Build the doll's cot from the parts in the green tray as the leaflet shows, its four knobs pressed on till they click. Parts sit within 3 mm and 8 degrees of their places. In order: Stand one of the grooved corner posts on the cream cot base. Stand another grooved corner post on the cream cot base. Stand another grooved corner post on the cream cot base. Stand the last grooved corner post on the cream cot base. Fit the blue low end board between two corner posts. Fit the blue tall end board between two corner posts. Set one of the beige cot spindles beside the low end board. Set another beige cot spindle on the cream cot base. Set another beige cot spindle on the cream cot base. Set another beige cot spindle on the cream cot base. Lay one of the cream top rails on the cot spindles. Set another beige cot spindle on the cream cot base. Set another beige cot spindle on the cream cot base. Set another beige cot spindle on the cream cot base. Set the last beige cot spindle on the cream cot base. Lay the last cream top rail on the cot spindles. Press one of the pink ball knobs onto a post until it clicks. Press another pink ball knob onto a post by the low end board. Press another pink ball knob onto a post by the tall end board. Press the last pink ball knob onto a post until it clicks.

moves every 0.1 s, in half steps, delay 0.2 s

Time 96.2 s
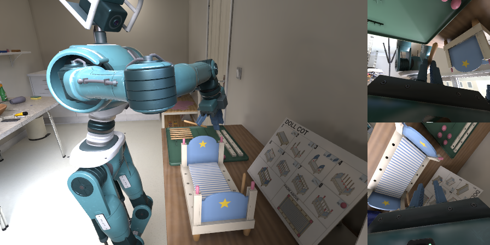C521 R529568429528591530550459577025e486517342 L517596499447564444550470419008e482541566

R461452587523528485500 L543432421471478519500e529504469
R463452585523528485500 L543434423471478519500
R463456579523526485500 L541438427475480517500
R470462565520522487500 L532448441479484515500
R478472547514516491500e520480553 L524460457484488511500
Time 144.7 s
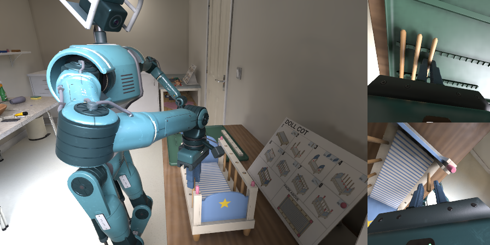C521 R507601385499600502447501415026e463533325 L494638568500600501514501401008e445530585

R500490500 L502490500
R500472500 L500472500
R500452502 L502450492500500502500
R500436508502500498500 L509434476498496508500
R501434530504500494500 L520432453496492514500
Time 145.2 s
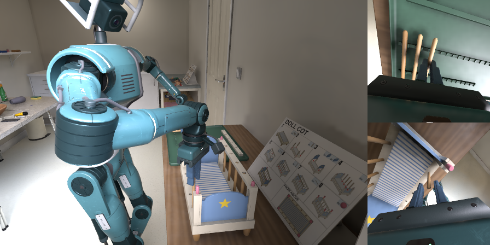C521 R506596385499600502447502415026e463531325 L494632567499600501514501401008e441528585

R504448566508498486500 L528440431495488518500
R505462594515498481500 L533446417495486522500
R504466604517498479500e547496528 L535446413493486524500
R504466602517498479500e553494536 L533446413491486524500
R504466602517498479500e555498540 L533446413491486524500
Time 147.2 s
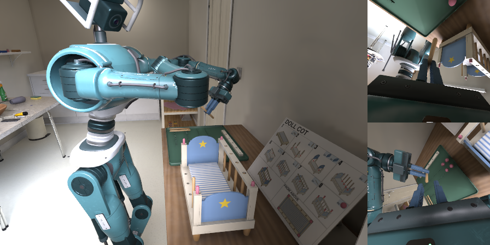C521 R510557474556570545475566429026e505525379 L526577488441573466556507417008e498526550

hold
hold
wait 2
R512514508
R523526515500500502500
R529532521
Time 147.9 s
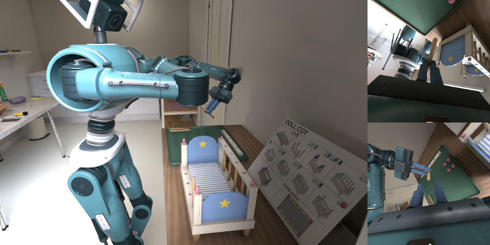C521 R510557475557569545476567429026e505525381 L526577487441573466556507417008e499527549

R529532521
R523528519500498500500
R519522515
R512514508
hold
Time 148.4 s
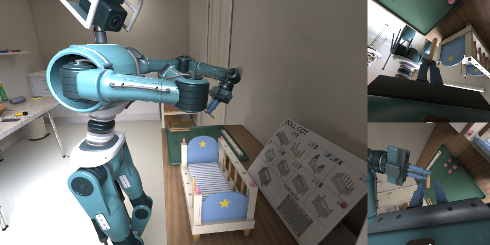C521 R517565480556569546476566429026e505531383 L526577487441573466556507417008e499527549

hold
R498498498500500500474
hold
hold
hold
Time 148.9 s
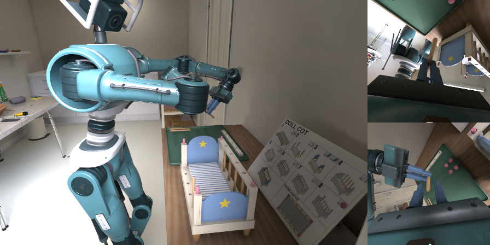C521 R518566481556569546476566429023e505531383 L526577487441573466556507417008e499527549

hold
hold
L500500500500500500518
hold
hold
hold
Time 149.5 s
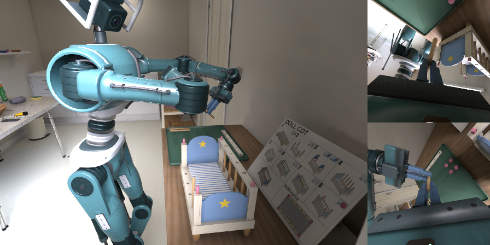C521 R518566480556569546476566429008e505531383 L526577487441573466556507417016e499527549

R500498498 L502496502
R499494482498504504500 L512486506
R495490460496506510500 L519474517
R490482432493510516500e492480452 L519478535500502498500
R487476411493514520500e486474435 L508490554500506494496
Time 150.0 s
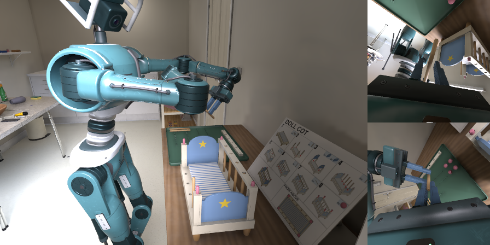C521 R518565478555571544473565429008e505530380 L528575488441573466556507417026e499525548

R486474399491516524500e481470425 L487518572502510492500
R486474395489516526500 L469544583502512490500
R486474391489518526500 L461556587502514490500
R484476391489518526500 L461554587502514490500
R482488389489520528500 L459556585502514490500e450506550
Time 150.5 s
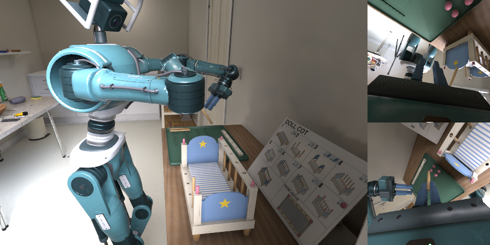C521 R515560456547582534455555429008e501525365 L527577503443576470551505414022e494526556

R482500387489520528500 L459556587502514490500
R484518389487520530500e448498430 L461556587502514488500
R484536395487520530500e448508438 L461556587504514488500
R483558407487520530500e452520448 L461554585504514490500
R483574417489520528500e455530458 L461556585502514490500
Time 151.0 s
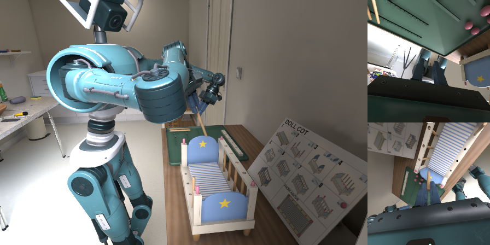C521 R510559425527595517431532435008e486523341 L515593528448583479539501408022e477528572

R487584427489518526500e459530465 L461554587502514490500
R488590436489516526500 L461556587502514490500
R490588444491516522500 L461554585502514488500
R490582454493512518500 L461556585504514488500
R493562474496508510500 L461554585504514488500
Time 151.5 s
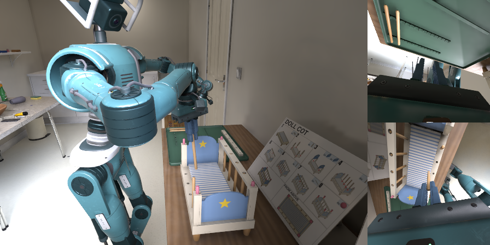C521 R506577406507600506417509445008e477530334 L505606549453587487528501404022e466530578

R498542490 L463554585502514490500
R500520500 L467558575502512492500
R500506500 L472558561502510492500
L485550535
L494538512
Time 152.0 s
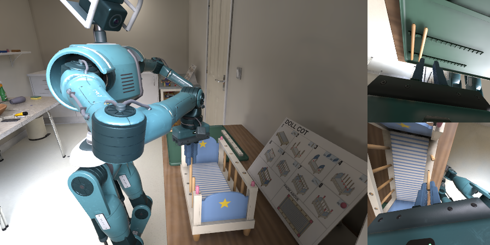C521 R504592400499600502413500451008e473535331 L494623573461592495515501401022e454531583

L500522500
hold
hold
hold
hold
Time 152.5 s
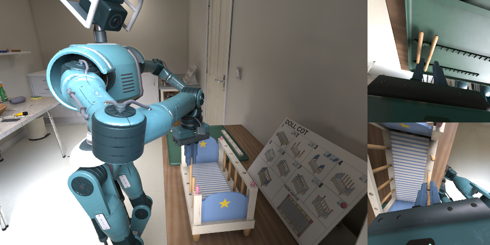C521 R504592400499600502413500450008e473535331 L493630576462592496514501401022e455533582

R500504502 L500510498
R500510504 L500520498
R500514504 L500526498
R500516502 L502524500
R500520500 L502522500
R500526500 L500518500
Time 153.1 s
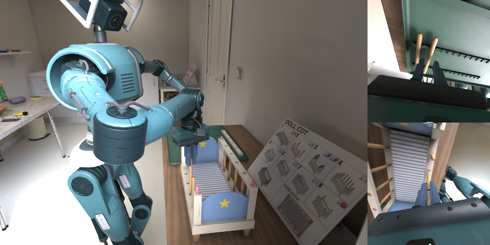C521 R504594401499600502413500450008e474536332 L493634575462592495514501401022e457535581

R500530500 L500510500
R500528500
R500516500
hold
L500500500500500498478
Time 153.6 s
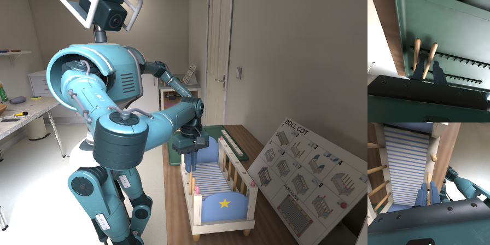C521 R504600401499600502413500451008e473539332 L493637575462592495514501401022e459536581

hold
hold
hold
hold
hold
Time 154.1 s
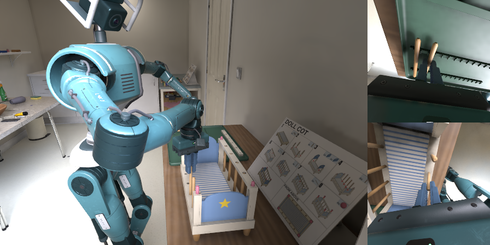C521 R504600401499600502413500451008e473539332 L493637575463593496514501401009e458536581

R500502500500500500517
hold
hold
hold
hold
hold
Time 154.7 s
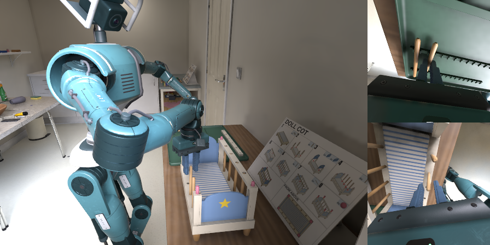C521 R504601401499600502413500451025e473539332 L493637575463593496514501401008e458536581

R500488500 L500490500
R500470500 L500468500
R502450502 L504446488498496502500
R502432510504500498500 L509432464496490506500
R505432530512498496500e512472504 L516434437492484514500
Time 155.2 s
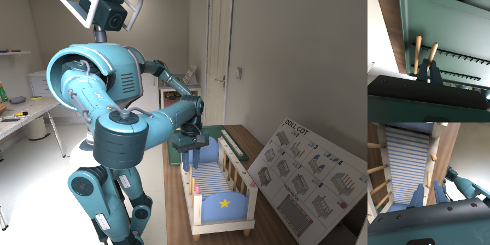C521 R504595401499600502413500450025e474537332 L493631575463593495515500401008e455533582

R508448560522498491500 L523444413487480518500e530496491
R511460580530498487500 L528452399483476521500e549496484
R511462588534496487500 L528452395483474521500e549500482
R511462588536496487500 L528452395483474521500
R511462588537496485500 L528452393483474521500
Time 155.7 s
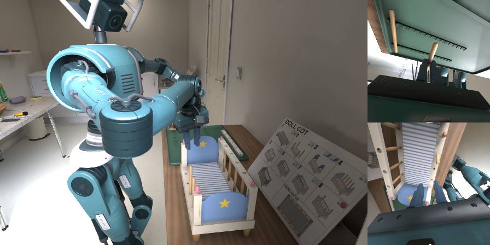C521 R507581416507597523415518451025e477534334 L500616552452585477534493406008e463532579

R511462586537498485500 L530452393483474521500
R511460586537498485500 L530452395483474521500
R511460586535496485500 L530450395483474519500
R509460586535496485500e521514525 L532450395483474519500
R509460584534496487500e521514527 L532450395483476519500
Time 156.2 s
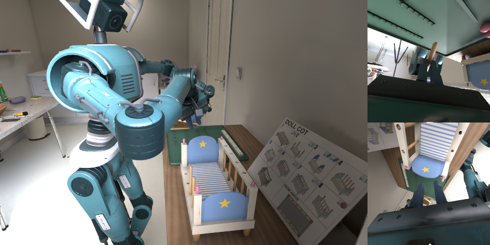C521 R510570439518583552420544459025e482538340 L507603524446570453557490418008e473534574

R509462578532498487500 L532450395483474521500
R508468562526498489500 L532450395483474521500e533506473
R504478544520498493500 L534452395483474519500e531504473
R503488524512500496500 L534452399483476519500e531506471
R502494510 L531452405483476519500
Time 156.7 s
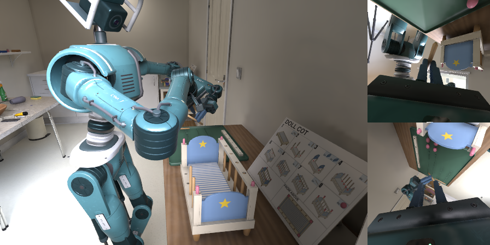C521 R512561457524566571426560470025e487541345 L515591499447553434574491433008e481536568

L525462421487480516500
L518474443492486510500
L511484468494490506500
L504494488
hold
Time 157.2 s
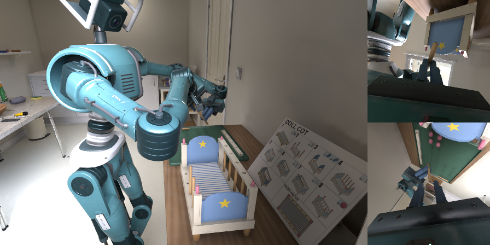C521 R512560459525563573426562472025e488543347 L522581477453538420585496448008e488538561

hold
L500500500
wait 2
R506512512
R511524526498500500500
R515532537
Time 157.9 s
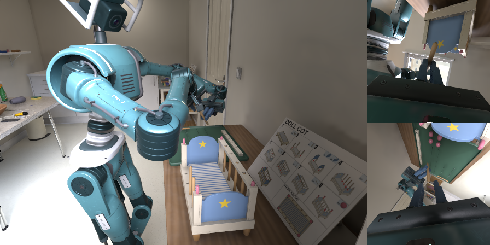C521 R513561459525563573426562472025e488543348 L522581477454537419586495449008e488538561

R513532536
R511528530
R507522522
R504512514
R502504506
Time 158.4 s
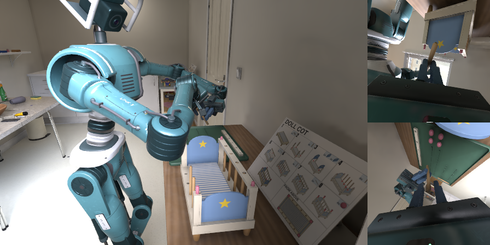C521 R516568467525564573426561472025e491547355 L522581477454537419586495449008e488538561

hold
hold
R500500500500500500475
hold
hold
hold
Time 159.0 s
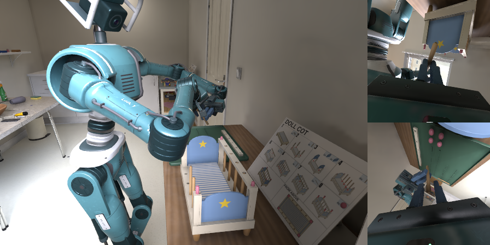C521 R516569469525564573426561472018e492549356 L522581477454537419586495449008e488538561

hold
hold
L500498500500500500518
hold
L500500500
